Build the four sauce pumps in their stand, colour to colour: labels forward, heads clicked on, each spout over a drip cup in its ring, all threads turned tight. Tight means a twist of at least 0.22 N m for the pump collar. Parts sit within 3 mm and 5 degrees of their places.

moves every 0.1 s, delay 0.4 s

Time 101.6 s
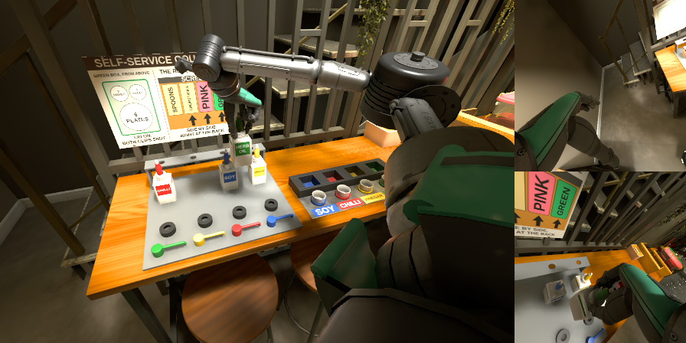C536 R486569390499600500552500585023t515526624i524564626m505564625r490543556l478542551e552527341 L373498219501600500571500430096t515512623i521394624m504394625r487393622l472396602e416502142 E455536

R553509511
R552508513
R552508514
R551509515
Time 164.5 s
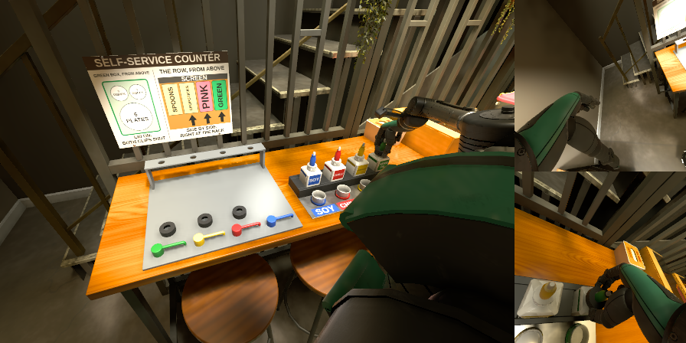C536 R609603426500600500506500600036t515518624i524571626m506569626r490540566l479539559e585540323 L373498219501600500571500430096t515512623i521394624m504394625r487393622l472396602e417502142 E455536

Rr500500497l501501498
Rl500500498
R500499500r500500497l500500498
Rl500500498
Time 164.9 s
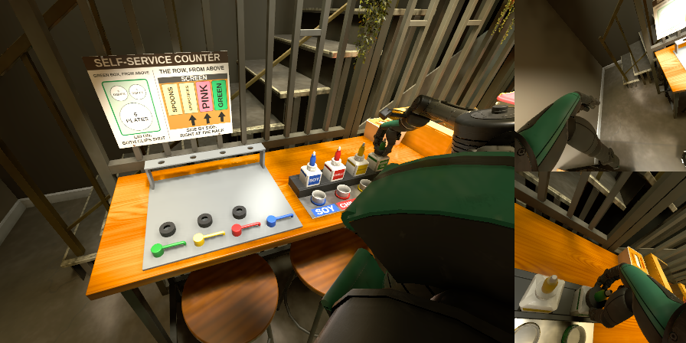C536 R609603427500600501500499600034t515520624i524570625m506569625r490540563l479539556e584541324 L373498219500600500571500430096t515512623i521394624m504394625r487393622l472396602e416502142 E455536

Rt500515497r500501497l500501498
hold
hold
R500500499500514500500r499501499l500501499
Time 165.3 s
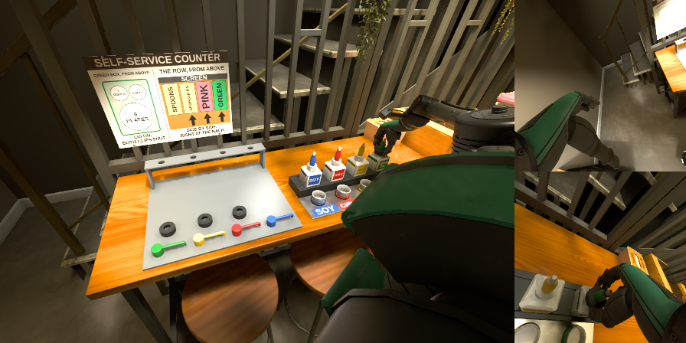C536 R609603427500600501500499600034t515520624i524570625m506568625r490540559l479540554e584541324 L373498219500600500571500430096t515512623i521394624m504394625r487393622l472396602e416502142 E455536

R500500499500528500500
R500498500500535500500
R500499501500538500500t503515497r500501499l500500499
R499499501501540499500t503514498i499493499
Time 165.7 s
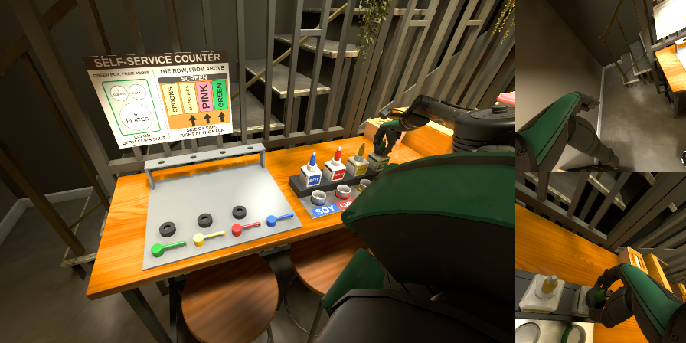C536 R609603426500600500508500600034t514520624i524570625m507568625r490541557l478541552e585540323 L373498219501600500571500430096t515512623i521394624m504394625r487393622l472396602e417502142 E455536

R499499500501541499500t501506499i499497499m500497499
R500499500500541499500t499500500i500501500m500501500r500499501l500500501
R500500500500518500500t500499500
R499500500499484500500t501499500i500502500m500502500
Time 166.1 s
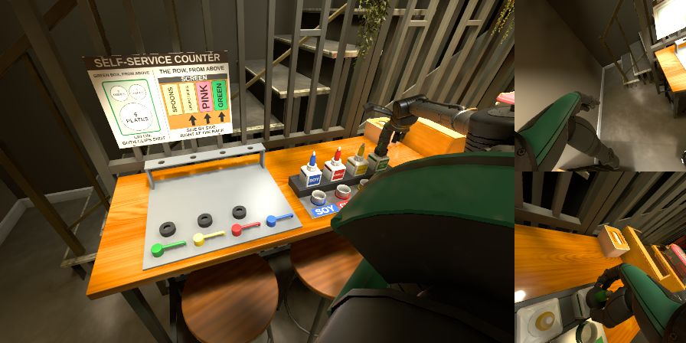C536 R609603427499600500552500586034t513520624i524570625m507569625r490542556l478542551e586539322 L373498219500600500571500430096t515512623i521394624m504394625r487393622l472396602e416502142 E455536

R501500498499465500500t501498500i500502500m500502500
R501499498500460500500t500496500i500504500m500504500
R501500499499460501500t502504500i499497500m500497500r500499509l501498508
R500500500499462501500t502507500i499494500m500494500
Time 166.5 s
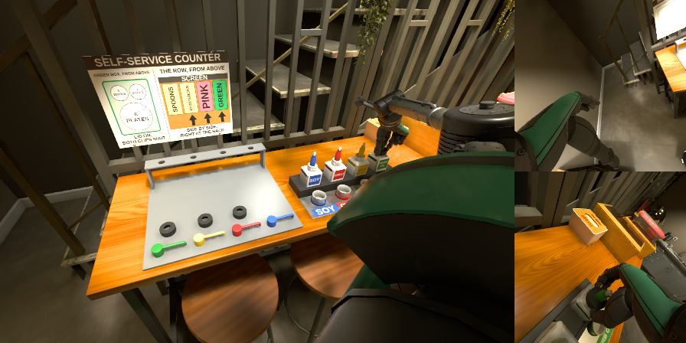C536 R609603427500600501579499562037t512518624i524571626m507570626r490541557l478541552e581540327 L373498219501600500571500430096t515512623i521394624m504394625r487393622l472396602e417502141 E455536

R499500501500464501500
R499500501501478501500t501503499i500498499m500499499
R499500500501505500500t500509498i500496498m500497498r500500499l501500499
R500500499500526500500t501515497i500494498m499495497r500500497l501500497
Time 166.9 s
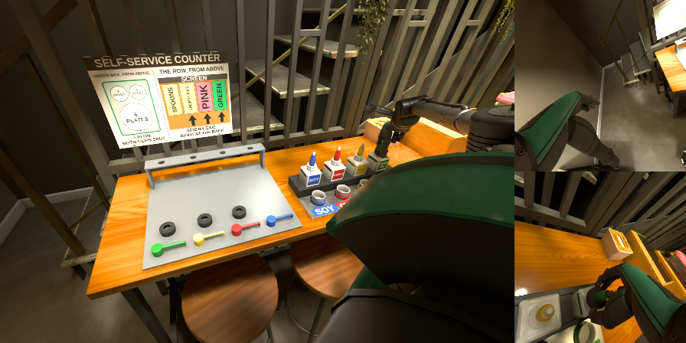C536 R609603427500600500532500595039t514518624i524572626m507571626r490540562l478540556e586539322 L373498219500600500571500430096t515512623i521394624m504394625r487393622l472396602e416502142 E455536

R500499500500535499500t501516497i499493499m499493498
R500499501501538499500t503515498r500500497l501500497
R499499501501540499500t502510499i499495499m500495499l500500499
R500499501501542499500t501503499i500498499m500499499r500500501l500500501
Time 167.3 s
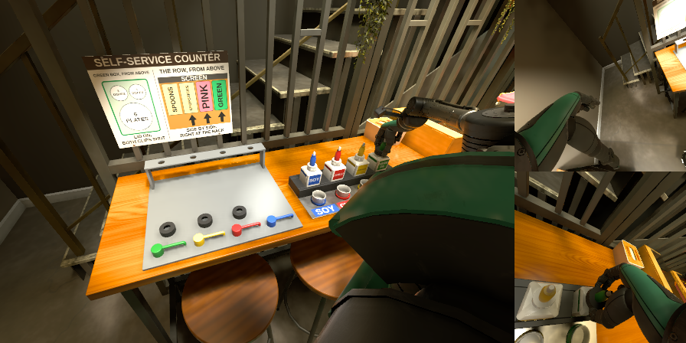C536 R609603426499600500519500598035t513519624i524570625m507570625r490540565l479539559e586539322 L373498219501600500571500430096t515512623i521394624m504394625r487393622l472396602e416502142 E455536

R500499501500535499500t500499500i500500499m500501500
R500499500500504500500t500499500i500501500
R500500499499474500500t501498500i500502500m500502500
R501500498499461500500t501498500i500503500m500503500e520496482 Le500500500
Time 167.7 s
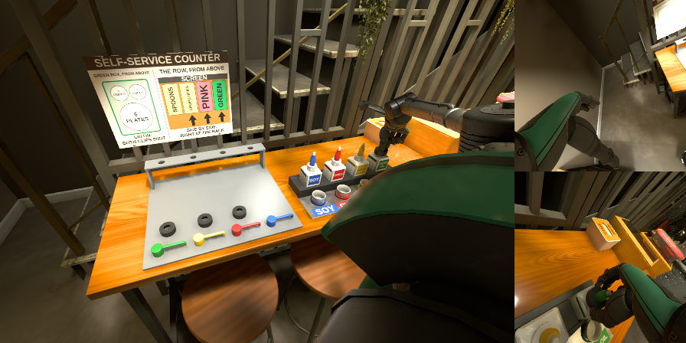C536 R609603426500600501568500573035t513520624i524571625m506570625r490540562l479539556e585539323 L373498219500600500571500430096t515512623i521394624m504394625r487393622l472396602e416502142 E455536

R500499499500460500500t500496500i500504500m500504500
R500500500500461501500t502506500i500496500m501500500r500500502l500500502
R501500500499463501500t502506500i500496500m501500500
R499500501500467501500i500496500
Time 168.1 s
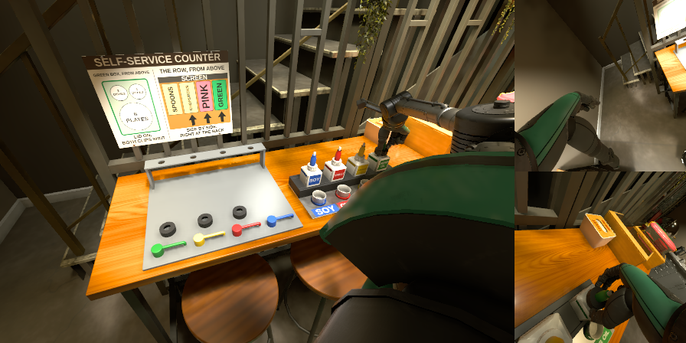C536 R609603426500600500559500581040t513517624i524573625m506572625r490540564l479539558e585539323 L373498219501600500571500430096t515512623i521394624m504394625r487393622l472396602e417502142 E455536

R499499501501488500500t500502500i499500500m500499500
R500499500501515499500t500507499i499498500m499496499r500500499l500500499
R501500499500531500500t501513498i499495499m499494498r500500497l500500497
R500499500501537500500t502514497i499494499m499493498l501500497
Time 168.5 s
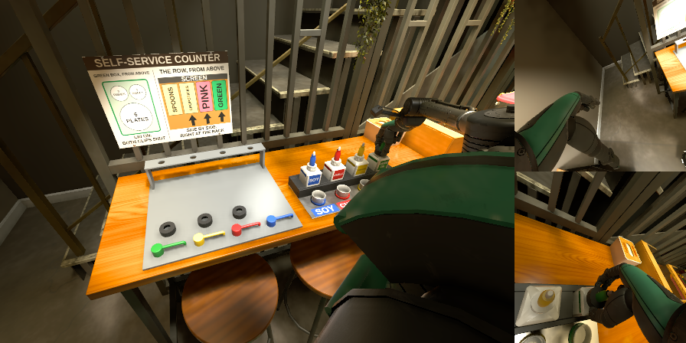C536 R609603426499600500515500599037t515520624i524571625m507573625r490540566l479539559e586540322 L373498219500600500571500430096t515512623i521394624m504394625r487393622l472396602e416502142 E455536

R500500501501539499500t502514497i500493498m500492498r500500497
R500500501501541499500t501507499i500497499m500496499r500500499
R500500501500542499500t500499500i500501500m500501500r500500502l499500501
R500499500500524500500t500499500r500500502
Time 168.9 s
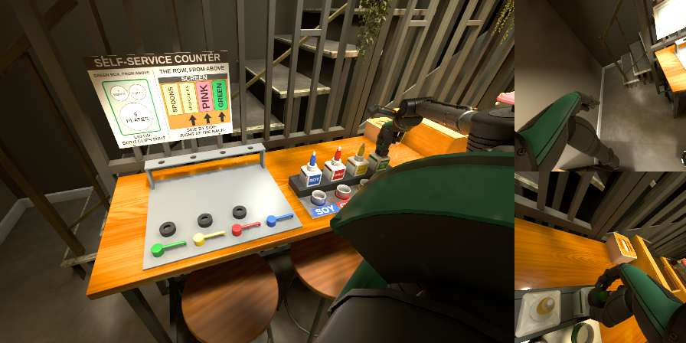C536 R609603426499600500543500590034t515522624i523571625m506573625r490540563l479539557e586539322 L373498219500600500571500430096t515512623i521394624m504394625r487393622l472396602e416502142 E455536

R500499500500491500500t500498500i500502500m500502500
R501499499500467500500t500498500i500503500m500502500l500500501
R501500498499460500500t500497500i500503500m500503500
R500500498499460501500t500501500i500500501m500499500r500500502l501500502
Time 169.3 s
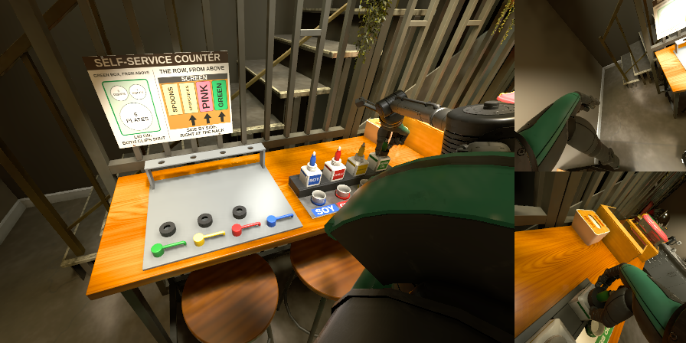C536 R608603427500600501581499559037t514521624i524571625m506574625r490540563l478539557e581540326 L373498219500600500571500430096t515512623i521394624m504394625r487393622l472396602e417502142 E455536

R499500500500461501500t501505500i500496500m500495500
R500500501500464501500i500495500
R500499502500474501500t501500500i500494500m500495500
R500499501501499500500t499503500i500498500m500499500
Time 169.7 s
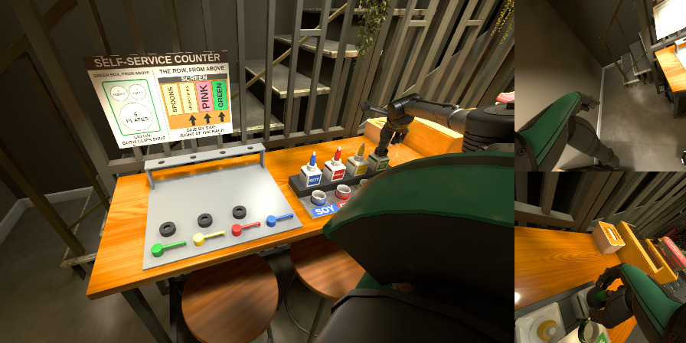C536 R608603426500600500541500591042t514518624i524574625m506576625r490540565l478539559e586538322 L373498219500600500571500430096t515512623i521394624m504394625r487393622l472396602e416502142 E455536

R499500500501522500500t499510498i499497499m500498499r500500498l500500498
R500499499501534500500t501517497i499496498m500496498r500500497
R500499500501538499500i499494499m500494498r500500497l501500497
R500499501501540499500t502511498i500495499m500495498
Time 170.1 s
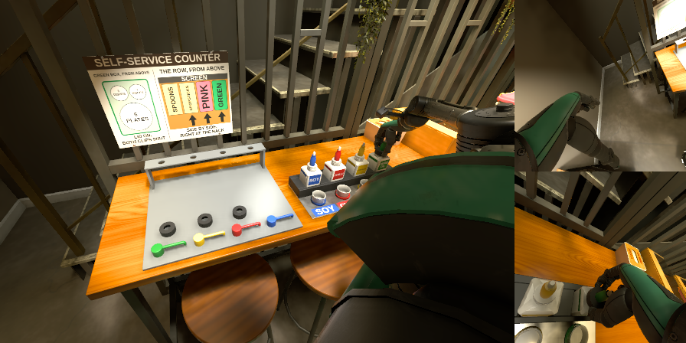C536 R609603426500600500512500599037t515519625i524570626m506571626r490540566l479539560e585539322 L373498219501600500571500430096t515512623i521394624m504394625r487393622l472396602e417502142 E455536

R500500502500541499500t501503500i500498500m500498500r500500501l500500501
R500500501500538500500t500499500i499500500m500501500
R500500500500511500500t500498500i499501500
R500500500500479500500t500498500i500502500m500502500
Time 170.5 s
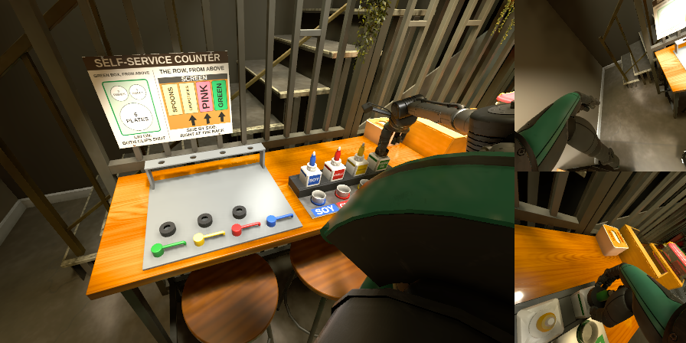C536 R608603426500600501554499584035t514522624i524571625m506573625r490540563l479539557e586538322 L373498219500600500571500430096t515512623i521394624m504394625r487393622l472396602e416502142 E455536

R501499499500463500500t500497500i500503500m500502500e520495482 Le500500500
R501499498500460501500t500496500i500504500m500504500
R500500499499460501500t501505500i500495500m500496500r500500502l500500501
R500500500499463500500i500494500
